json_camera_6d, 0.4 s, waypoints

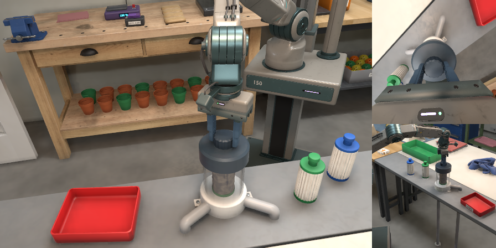R 89 32 703, 5 82 57, -88 -23 41, 47. Camera 650, -6 -82 -57
{"arm": {"position": [0.089, 0.032, 0.703], "rotation": [-0.465, 0.527, -0.711, -0.884, -0.230, 0.407], "gripper": 0.047}}

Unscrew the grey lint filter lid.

{"arm": {"position": [0.089, 0.034, 0.701], "rotation": [-0.467, 0.531, -0.707, -0.883, -0.234, 0.407], "gripper": 0.061}}
